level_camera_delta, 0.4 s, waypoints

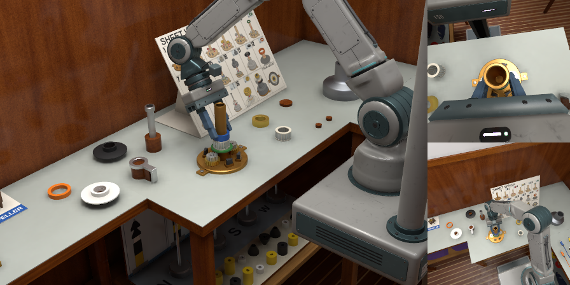R -14 718 1344, 37 85 -38, -70 -1 -71, 41. Base. Camera 806, -2 49 87, 100 4 0

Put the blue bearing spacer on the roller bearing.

R500501500500500500515 B500500500
